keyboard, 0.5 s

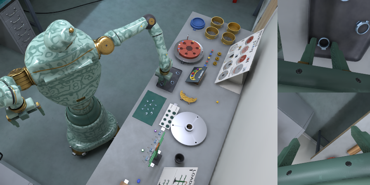R -495 1004 464, 0 100 0, 87 0 50, 110. L 184 1432 952, -3 100 -7, 87 -1 -50, 31. Base. Camera 1454, 1 86 52, 100 -1 0

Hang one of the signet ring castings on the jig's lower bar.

L> f3 x31
